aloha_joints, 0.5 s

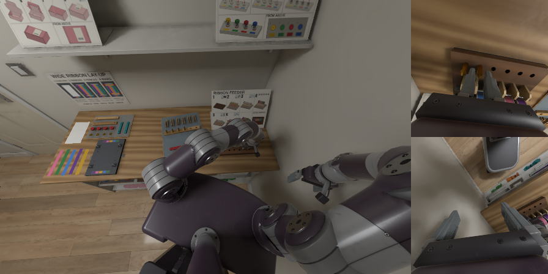R joints 31 -12 45 116 0 31 -31, 277 -320 307, 0 0 -100, 0 100 0, 94. L joints -35 72 23 47 -17 33 74, 506 -83 64, 17 8 -98, -41 91 0, 22. Torso joints 855. Base. Head 21 59. Camera 6 22 915, 48 19 -86, 36 -93 0
[-0.617, 1.257, 0.403, 0.828, -0.303, 0.580, 1.292, 0.24, 0.542, -0.204, 0.786, 2.028, -0.001, 0.532, -0.541, 1.00, 0.855, 0.000, 0.000, 0.000, 0.367, 1.031]

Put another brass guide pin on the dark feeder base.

[-0.523, 0.955, 0.516, 1.073, -0.315, 0.520, 1.232, 0.24, 0.540, -0.204, 0.785, 2.028, -0.002, 0.533, -0.538, 1.00, 0.855, 0.000, 0.000, 0.000, 0.366, 1.031]
